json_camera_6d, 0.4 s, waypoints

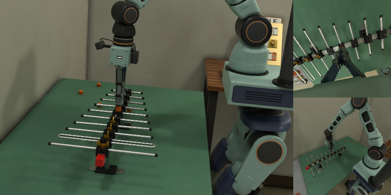R -89 6 1492, -8 94 33, 16 -32 94, 0. Base. Camera 658, 8 -94 -33
{"arm": {"position": [-0.089, 0.006, 1.492], "rotation": [-0.984, -0.128, 0.120, 0.156, -0.315, 0.936], "gripper": 0.000}, "base": [0.000, 0.000, 0.000]}

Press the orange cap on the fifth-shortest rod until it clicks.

{"arm": {"position": [-0.089, 0.011, 1.494], "rotation": [-0.983, -0.134, 0.124, 0.161, -0.314, 0.936], "gripper": 0.000}, "base": [0.000, 0.000, 0.000]}
